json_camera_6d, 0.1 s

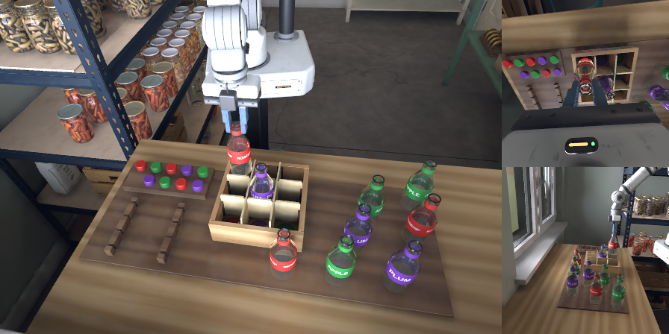R -32 -91 742, 6 68 73, 98 9 -16, 24. Camera 702, -5 -68 -73
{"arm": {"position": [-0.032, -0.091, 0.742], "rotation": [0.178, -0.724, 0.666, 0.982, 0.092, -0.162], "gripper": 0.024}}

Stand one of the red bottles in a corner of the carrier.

{"arm": {"position": [-0.030, -0.066, 0.769], "rotation": [0.178, -0.724, 0.666, 0.982, 0.092, -0.162], "gripper": 0.000}}
